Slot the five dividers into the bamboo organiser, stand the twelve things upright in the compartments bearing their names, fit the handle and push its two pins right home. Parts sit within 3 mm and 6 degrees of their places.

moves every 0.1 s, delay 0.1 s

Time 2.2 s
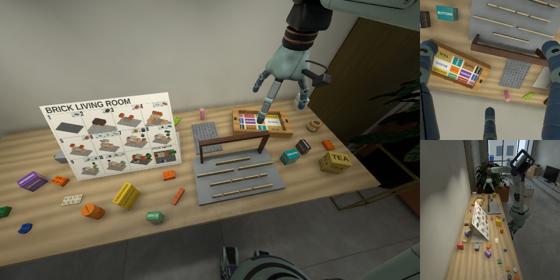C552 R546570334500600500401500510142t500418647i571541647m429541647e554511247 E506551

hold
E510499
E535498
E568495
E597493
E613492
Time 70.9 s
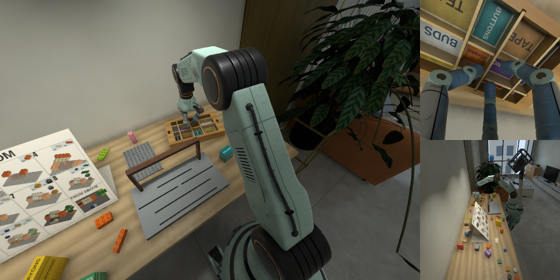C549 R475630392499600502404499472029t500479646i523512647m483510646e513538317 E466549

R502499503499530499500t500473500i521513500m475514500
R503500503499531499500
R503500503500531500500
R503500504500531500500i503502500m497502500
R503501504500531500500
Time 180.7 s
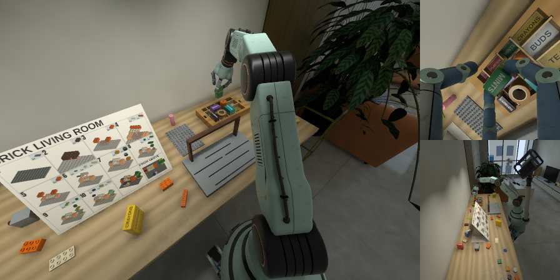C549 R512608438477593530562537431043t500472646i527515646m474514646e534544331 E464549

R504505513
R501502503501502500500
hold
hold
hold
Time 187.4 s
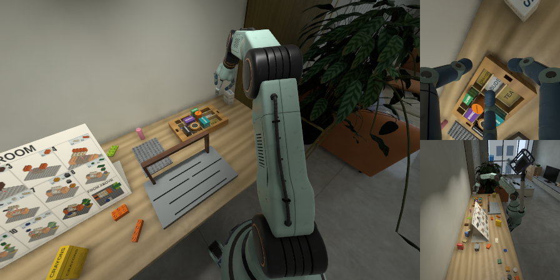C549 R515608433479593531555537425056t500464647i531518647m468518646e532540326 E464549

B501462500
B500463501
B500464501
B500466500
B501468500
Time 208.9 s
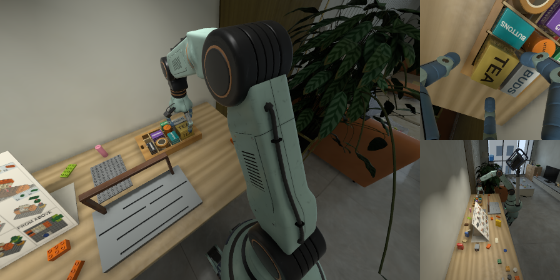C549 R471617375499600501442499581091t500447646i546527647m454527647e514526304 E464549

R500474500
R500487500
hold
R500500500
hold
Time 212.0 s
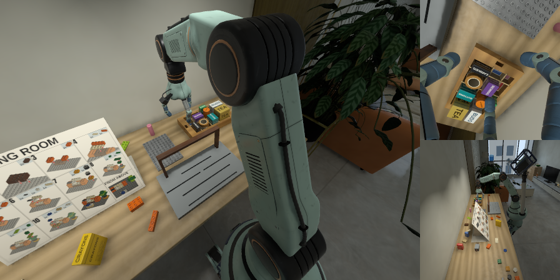C549 R471604375499600501442499581091t500447646i546527647m454527647e516524302 E464549

hold
hold
hold
hold
R495498489499497499500t500496500i503502500m497502500
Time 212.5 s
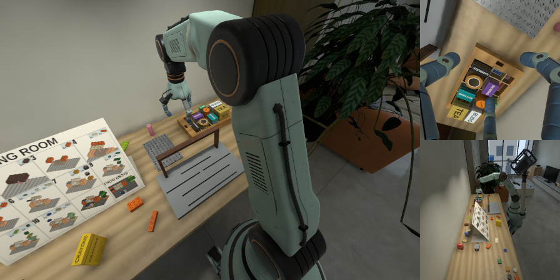C549 R471604375499600501442499581091t500447646i546527647m454527647e516524302 E464549

R489496476498494499500
R484493463498491498500
R480491456497489497500
R478492452496488497500
R478494451496487497500
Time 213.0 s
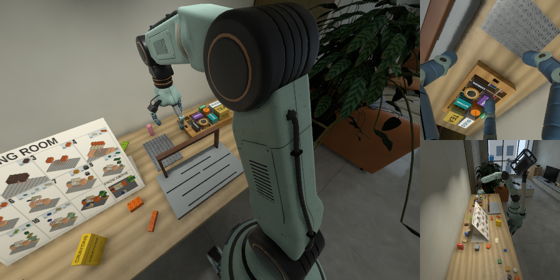C549 R463601357503600497430504571098t500443646i549528647m451528647e515521295 E464549

R478495452496487497500
R478497451496487496500
R477499450497487496500
R478500450497487496500
R478502451497487496500
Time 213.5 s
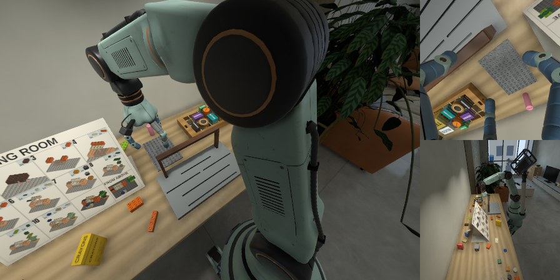C549 R451599330512599494415513551098t500443646i549528647m451528647e514518285 E464549

R478504452497488496500
R477506451497488496500
R478508451497487496500
R478510452497487496500
R478511452498487495500
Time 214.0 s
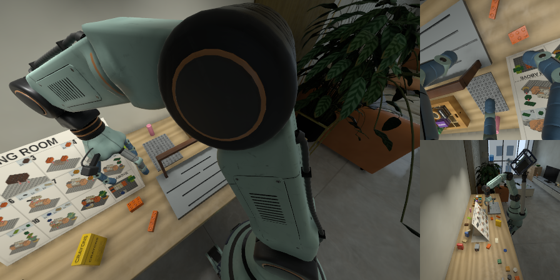C549 R439602302522597494407522529098t500443646i549528647m451528647e507519280 E464549

R478513451498487495500
R478515452498488496500
R479516453499488496500
R479518453499488496500
R479518454499488496500
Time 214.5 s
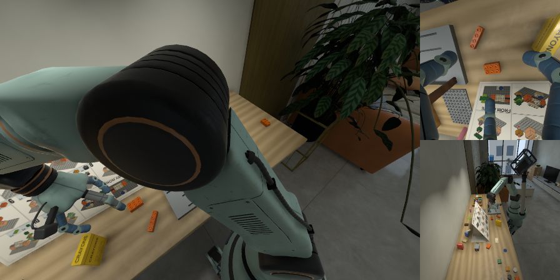C549 R427610276531595499405531505098t500443646i549528647m451528647e493525272 E464549

R480518457499488496500
R485514466500491497500
R490510476500494498500
R495505488
hold
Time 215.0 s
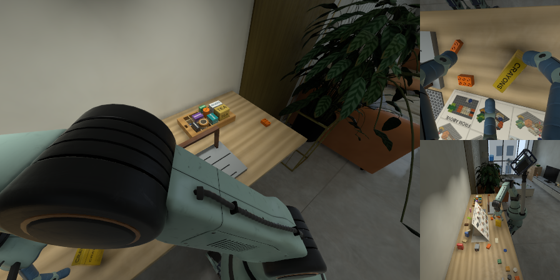C549 R420618258537593505408538489098t500443646i549528647m451528647e480534263 E464549

hold
hold
R500508501
R500516502
R499518502
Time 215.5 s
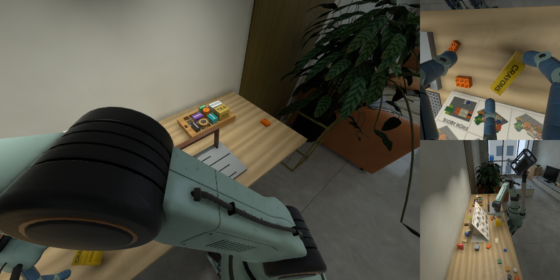C549 R419620258537593505408537489098t500443646i549528647m451528647e479535263 E464549

R500516501
R500509500
R500503500
R500500500
Rt500507500i495497500m505497500
Rt500512500i490494500m510494500
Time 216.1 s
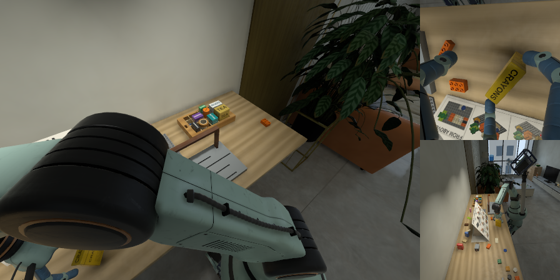C549 R419626258537593505408537489098t500443646i549528647m451528647e477536263 E464549

Rt500502500i498499500m502499500
Rt500504500i495497500m505497500
Rt500500501i499499500m501499500
Rt500505500i495497500m506497500
hold
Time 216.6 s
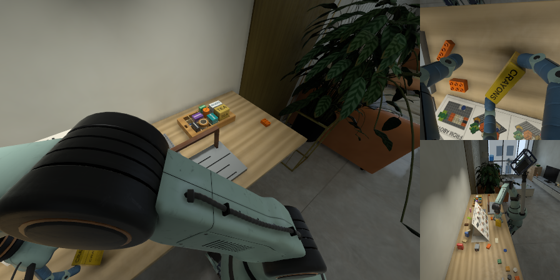C549 R419625258537593504408537489082t500451647i543524647m458524647e477536263 E464549

Rt500504499i495497499m505497499
Ri495498499
hold
hold
hold
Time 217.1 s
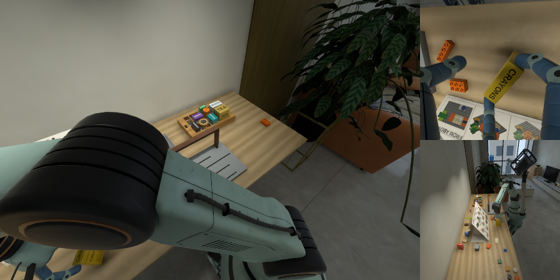C549 R419626258537593504408537489076t500456646i541522646m459522646e477536263 E464549

hold
hold
R500487500
R500473500
R502461502
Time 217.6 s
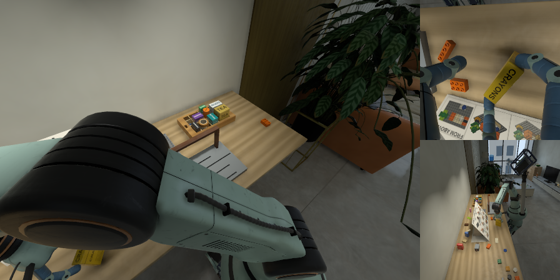C549 R419623258537593504408537489076t500456646i541522646m459522646e478536263 E464549

R503453506
R505449511
R507451516500501500500
R510457521500505500500
R512462526500511499500
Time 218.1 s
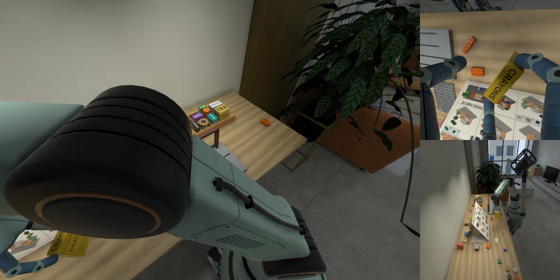C549 R421598263536593504407536490076t500456646i541522646m459522646e485529265 E464549

R513469529500521499500
R514475531500529499500
R516480535500532500500
R518484538500532500500
R520488541500532500500
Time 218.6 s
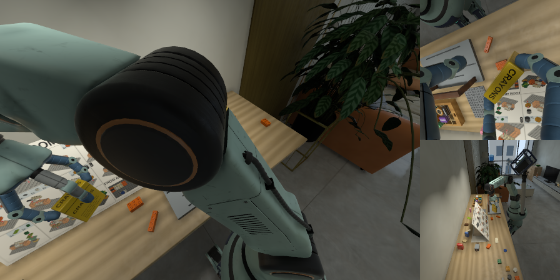C549 R429582279535593488411536529076t500456646i541522646m459522646e494525274 E464549

R521490545500533500500
R521493546500532500500
R522495548500532500500
R523496549500533500500
R524497548500533500500
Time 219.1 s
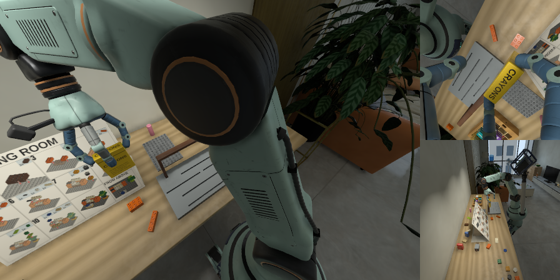C549 R440577303521593469445537575076t500456646i541522646m459522646e505521283 E464549

R524498548501533500500
R523499548501532500500
R523500547501531500500
R523501548501532500500
R523503547501532500500
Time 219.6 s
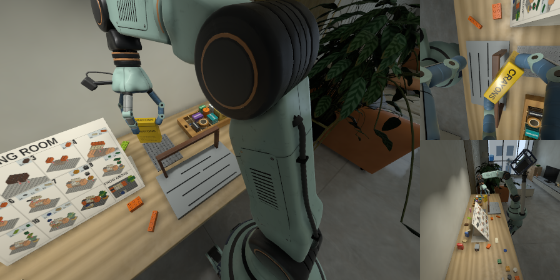C549 R452576330498593463500537593076t500456646i541522646m459522646e514520291 E464549

R523504546501532500500
R523505547501533500500
R523506546501532500500
R523507546501533500500
R522508546501533500500
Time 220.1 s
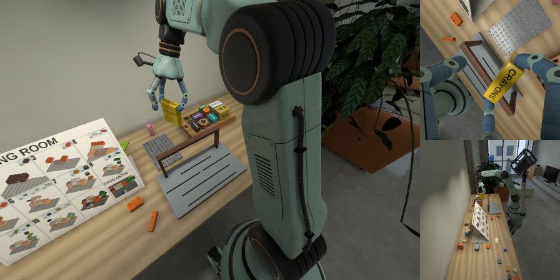C549 R465579356477593471554537575076t500456646i541522646m459522646e521521297 E464549

R522509546501533500500
R521510545501532499500
R521511545501532499500
R521513546501532500500
R522514546501533500500
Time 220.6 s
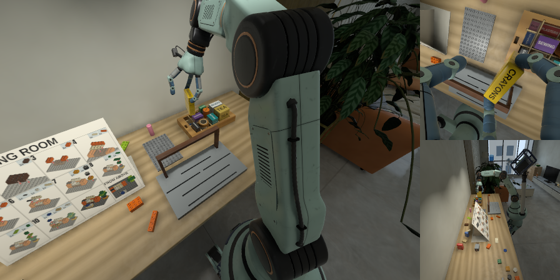C549 R477584382465593490588537529076t500456646i541522646m459522646e525523305 E464549

R521514545501532499500
R520514545502533499500
R520514546502533499500
R520514545501532499500
R520515546501533499500
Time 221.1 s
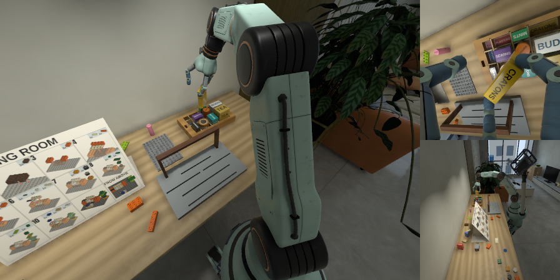C549 R489591408466593513589537472076t500456646i541522646m459522646e528529314 E464549

R519514545501532499500
R518513542502530499500
R513510533502523499500
R508507523501517499500
R503504512501509500500
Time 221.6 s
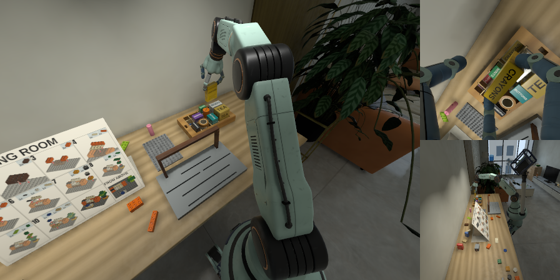C549 R500599431479593530560536429076t500456646i541522646m459522646e528540326 E464549

hold
hold
hold
hold
R500500500
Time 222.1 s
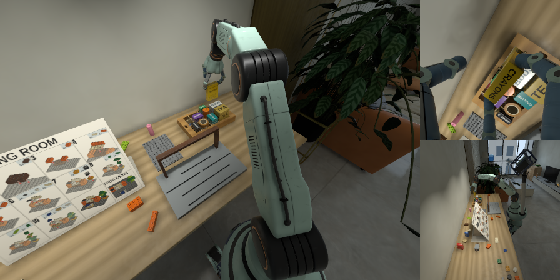C549 R501599434481593532554537425076t500456646i541522646m459522646e528542328 E464549

hold
hold
hold
hold
R500508500499500499500
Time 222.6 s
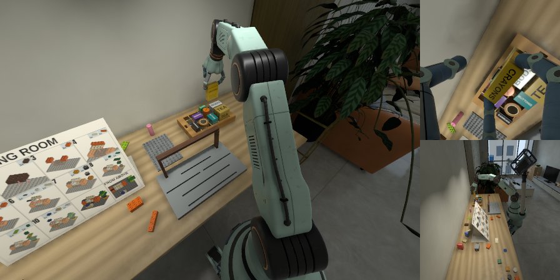C549 R501600434481593532555537425076t500456646i541522646m459522646e528542328 E464549

R500518501499499499500
R499524501
R500526501
R500526500
R500526500
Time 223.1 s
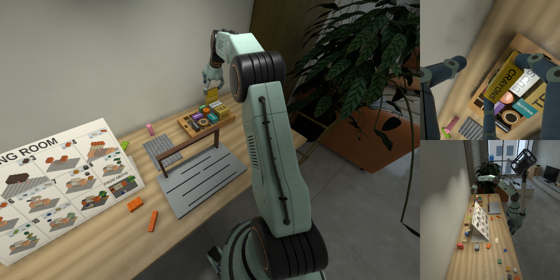C549 R500609434482593531556536425076t500456646i541522646m459522646e527544330 E464549

R500524500
R500520500
R501516499t500499501i498500501m503501501
R501511500t500492501i504505501m498505501
Rt500491500i506506500m496506500
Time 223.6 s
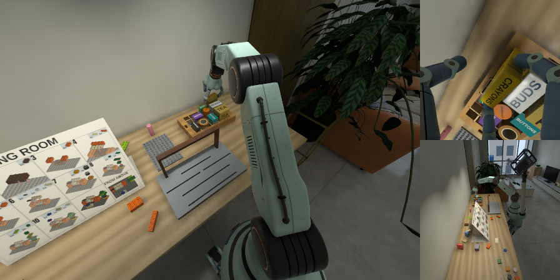C549 R500621434482593531556536425077t500456646i541522646m457522646e527545331 E464549

R500502501t500493500i506506500m496506500
Ri503502500
Rm499501500
R500499500i499499500
Rm501498500
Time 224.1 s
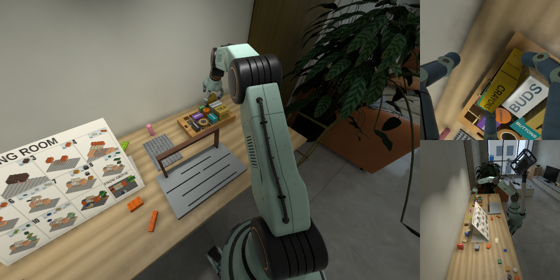C549 R501623434482593531556536425093t500447647i547527647m453529647e527546331 E464549

hold
hold
R499498500502499498500m502498499
R497495499504498495500
R496494498505497493500
R495494498505497492500
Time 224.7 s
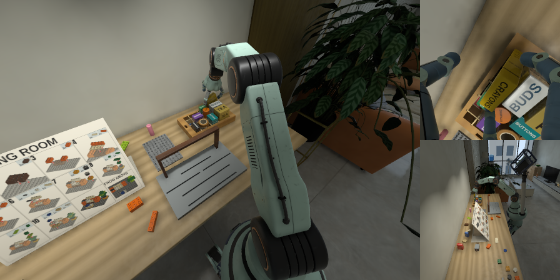C549 R500621434485593534558536427091t500447647i546527647m454526646e526544330 E464549

R495493498505497492500t500504500i495497500m506497500
R496494497506497492500t500505499i494496499m507497500
R496496497506497493500t500505499i494496499m507497500
R496496497505498494500t500505500i495497500m506497500
R497498497502499496500t500505500i494497500m506497500
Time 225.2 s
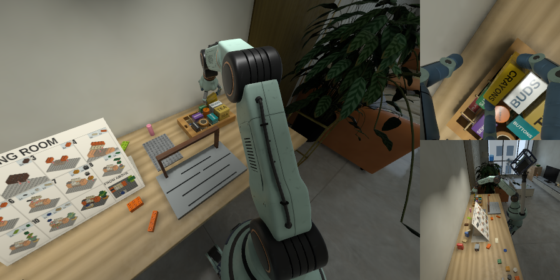C549 R498618433495590543567534434081t500451646i542524646m458524646e522540325 E464549

R498499498501499498500t500504500m506497500
hold
R500500499i494498499
Rt500499501i497500500m503501500
hold
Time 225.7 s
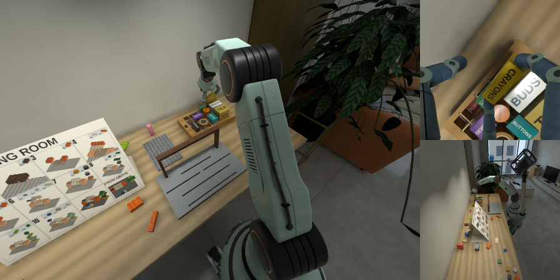C549 R497618432498589545569534436075t500456646i541522647m459522647e521539323 E464549

Ri496500500
Ri495500500m504500500
Rm505500500
Ri494500500
Rm506499499
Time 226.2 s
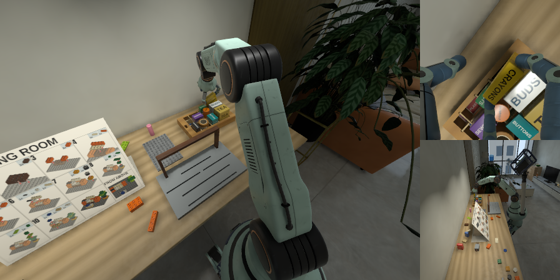C549 R497618432498589545569533436077t500455647i541523647m458523647e521539323 E464549

Ri494499499
R500499500500501500500i494498499m507498499
R502498500500503502500i493498499
R502497500500504504500m508498499
R502497499498505506500i493498499
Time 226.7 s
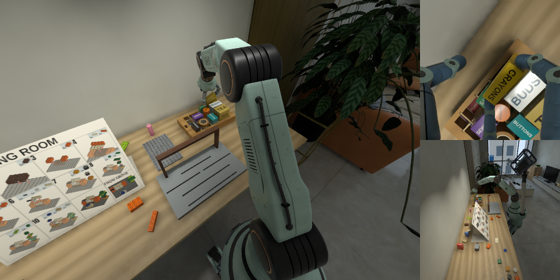C549 R497617432498589545568534435077t500455647i541523647m459523647e522538323 E464549

R502499500496504507500i492498499m509498499
R502501501495502507500
R502503502495501507500m509498499
R504503503496501507500i491498499m510498499
R504503503496500506500
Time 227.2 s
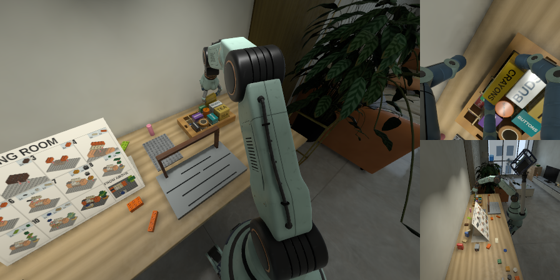C549 R498617432489591539559537428077t500455647i541523647m459523647e524540325 E464549

R503504502497499505500m511498499
R503506502497500504500i490498499
R503507502498500503500
R503508502498500503500m511498499
R502508501i489497499
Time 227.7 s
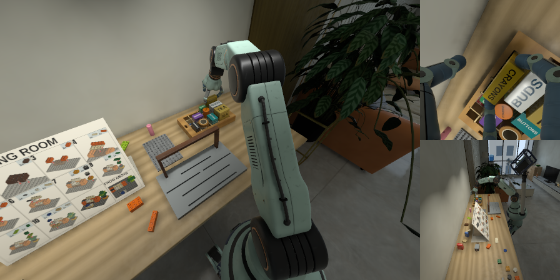C549 R500620434481592534556538426076t500455647i541523647m460523647e527543329 E464549

R502506501499500502500i489497498m512498498
Ri488497498
hold
Rm513498498
Ri487498498
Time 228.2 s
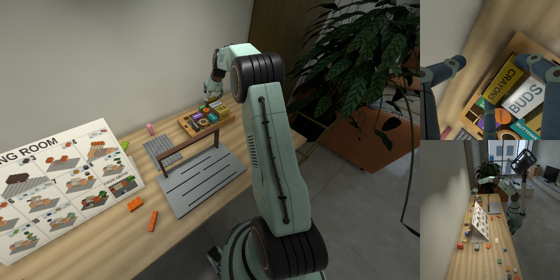C549 R501623434479592532554539426076t500455647i541522647m460523647e528544330 E464549

Rt500492499i495503499m505502499
Rt500492500i496504500m504503500
Rt500493500i497504500m503503500
Ri498503500m502503500
Ri498503500m501502500
Ri499502500m500502500
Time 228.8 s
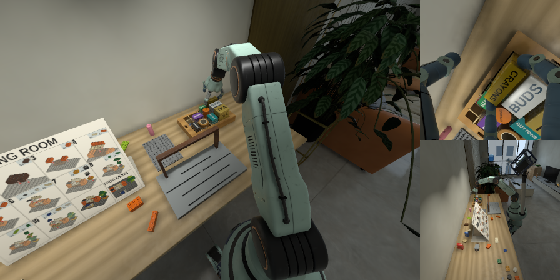C549 R501623434479592532554539426085t500447647i542526647m459526647e527544330 E464549

Ri500502500m499501500
hold
Ri501501500m498501500
Ri502500500
Rm497500500
Ri503499500m497499500
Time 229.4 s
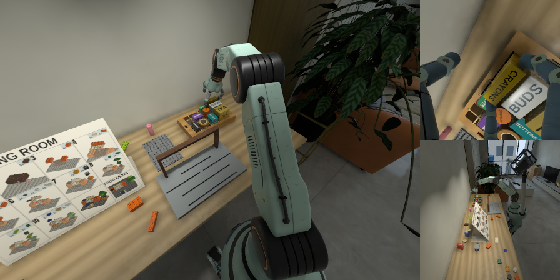C549 R501623434479592532554539426088t500447647i543528647m457528647e527544330 E464549

hold
hold
hold
hold
R500490500
R500478500
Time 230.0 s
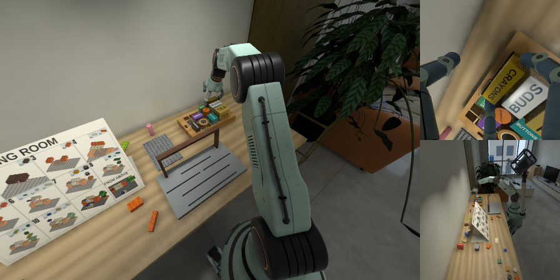C549 R501623434479592532554539426090t500447647i546527647m454527647e527544330 E464549

R500466499
R500458498
R501453497
R501453496
R501452494
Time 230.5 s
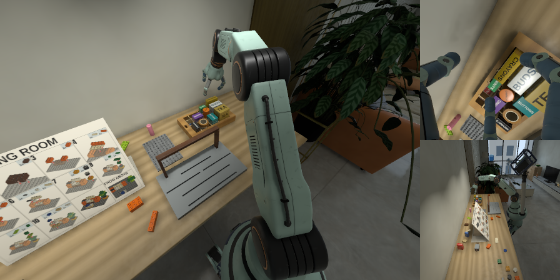C549 R501604433479592532554539426090t500447647i546527647m454527647e528541327 E464549

R502454492
R502454490
R503455488
R503457488
R503459489
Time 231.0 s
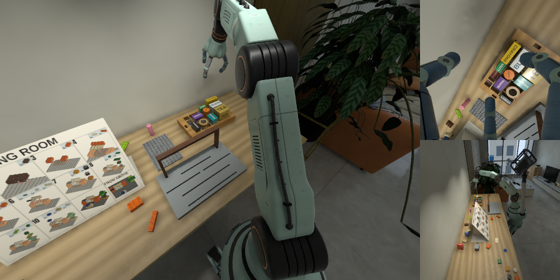C549 R502578428479592533554539426090t500447647i546527647m454527647e529537324 E464549

R502469491
R501479494
R500490497
hold
R500500500
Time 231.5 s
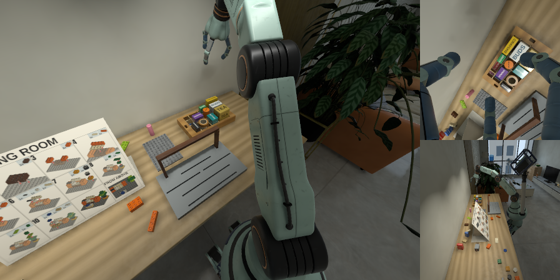C549 R503563424479592532554539426090t500447647i546527647m454527647e530537324 E464549

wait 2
B500501500
B500504500
B500508500
B500512500
B500514500
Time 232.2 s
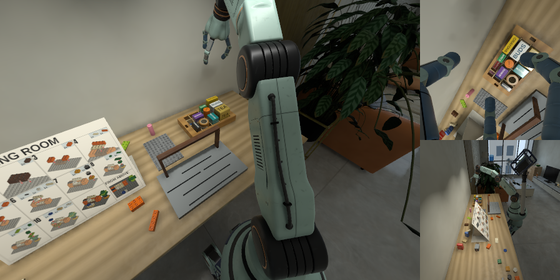C549 R503563424479592532554539425090t500447647i546527647m454527647e529537324 E464549

B500517500
B500520500
B499523500
B499525500
B500527500
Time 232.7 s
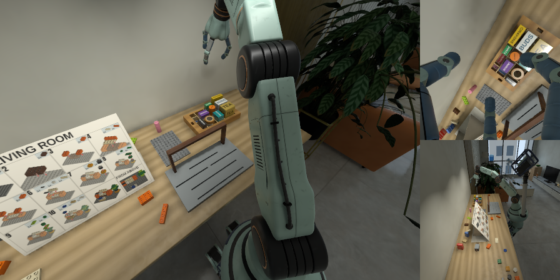C549 R503563424479592532554539425090t500447647i546527647m454527647e530537324 E464549

B500530500
B500532500
B499533500
B499534500
B500536500
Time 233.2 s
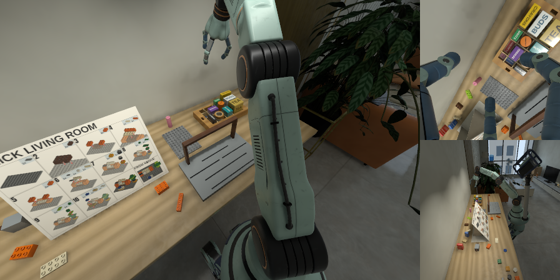C549 R503563424479592532554539426090t500447647i546527647m454527647e530537324 E464549

B500538500
B499538500
B499538499
B500539499
B500538500
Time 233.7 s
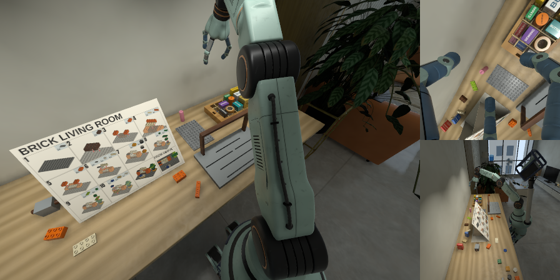C549 R503563424479592532554539426090t500447647i546527647m454527647e530537324 E464549

B499539500
B499538500
B500538500
B500536500
B500535500
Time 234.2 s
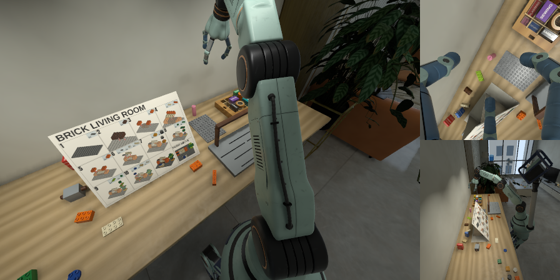C549 R503563424479592532554539426090t500447647i546527647m454527647e530537325 E464549

B499533500
B499532500
B500530500
B500527500
B500524500
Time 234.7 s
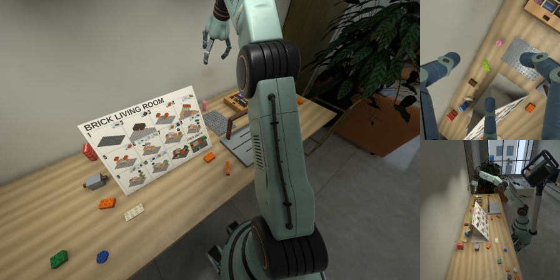C549 R503563424479592532554539426090t500447647i546527647m454527647e530537325 E464549

B499522500
B499520500
B500517500
B500514500
B500511500
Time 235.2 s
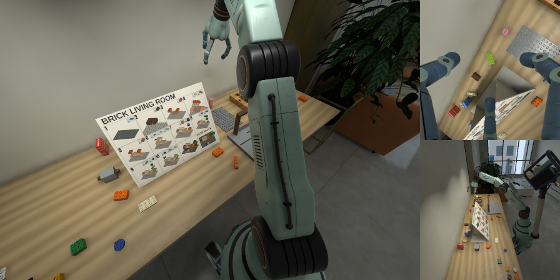C549 R503563424479592532554539426090t500447647i546527647m454527647e530537325 E464549

B500508500
B500504500
hold
hold
R489501495500496500500t500508500i493496500m507496500
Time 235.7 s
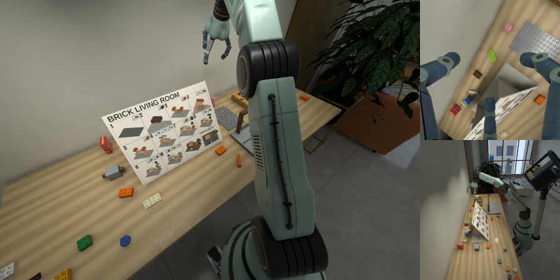C549 R503563424479592532554539426090t500447647i546527647m454527647e530537324 E464549

R475502487500492500500t500512500i490494500m510494500
R464503479500488500500t500512500i490494500m510494500
R458505474500486500500t500503499i496497499m505497499
R456506470499484500500t500511498i485491497m515491497
R456506468499484500500t500504499i496497499m504498499
